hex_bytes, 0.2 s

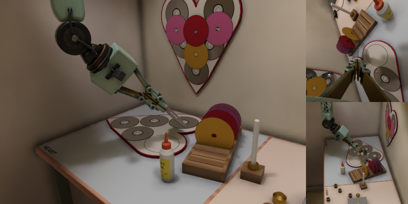R 8 267 743, 65 70 29, -71 70 -8, 0. Camera 411, -2 32 95, 100 6 0

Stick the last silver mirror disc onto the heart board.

86C8AA7BB7BB769646FFF
